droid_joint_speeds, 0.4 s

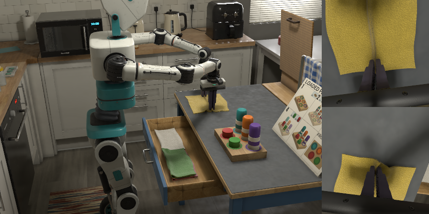R joints 81 3 -92 52 -93 79 -41, 563 0 880, 1 7 -100, -100 -2 -1, 6. L joints 87 27 -102 67 93 -76 -49, 569 193 879, 0 0 -100, -100 -2 0, 5. Torso joints 402. Base. Camera 3 -1851 1776, 13 90 -42, 99 -16 -3

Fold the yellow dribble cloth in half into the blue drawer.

[0.06, 0.02, 0.02, 0.05, 0.03, 0.06, 0.03, 0.95, 0.05, 0.02, 0.03, 0.04, 0.02, -0.07, 0.01, 0.95, 0.000, 0.000, 0.000, 0.000]
